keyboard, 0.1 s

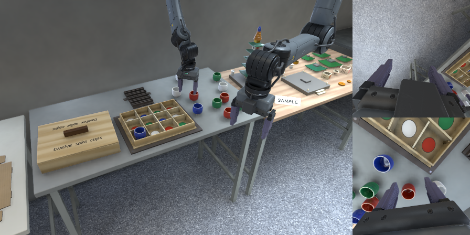R 56 677 1116, 0 100 0, -95 0 32, 66. L 223 502 607, 0 100 0, -78 0 62, 94. Base. Camera 770, 0 61 79, 100 0 0

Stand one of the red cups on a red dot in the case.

R> d9 f4 w12
